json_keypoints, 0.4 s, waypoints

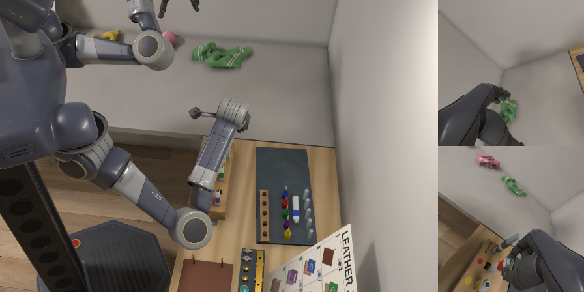R 493 -95 135, 0 0 -100, 52 86 -1, 5, tips 16 33 124, 16 61 125, 7 45 62, -10 43 56, -22 42 51. L 478 263 381, 0 0 -100, -100 0 0, 96, tips 15 12 123, 21 -106 124, 4 -106 125, -13 -107 122, -28 -104 102. Base. Camera 97 -908 1041, 28 63 -72, 91 -40 0
{"right": {"points": [493.7, -94.8, 255.5, 486.8, -106.2, 135.6, 499.8, -84.6, 135.4], "thumb": [15.8, 32.7, 124.1], "index": [16.0, 60.6, 125.3], "middle": [6.8, 45.1, 62.5], "ring": [-10.3, 42.7, 55.7], "little": [-22.0, 41.8, 50.5]}, "left": {"points": [477.7, 262.6, 501.4, 419.7, 262.7, 381.4, 535.7, 262.6, 381.3], "thumb": [15.1, 12.0, 123.1], "index": [21.1, -105.7, 124.2], "middle": [4.0, -106.2, 125.3], "ring": [-12.5, -106.9, 121.5], "little": [-28.1, -104.4, 102.2]}, "base": [0.0, 0.0, 0.000]}

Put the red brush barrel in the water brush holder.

{"right": {"points": [485.5, -88.8, 253.9, 479.8, -98.1, 134.0, 490.1, -81.0, 133.8], "thumb": [17.2, 44.3, 120.3], "index": [17.5, 50.3, 122.1], "middle": [6.7, 45.2, 62.4], "ring": [-10.7, 43.1, 55.2], "little": [-21.7, 41.8, 50.5]}, "left": {"points": [477.9, 262.7, 501.3, 419.8, 262.7, 381.4, 535.8, 262.7, 381.3]}, "base": [0.1, 0.0, 0.000]}
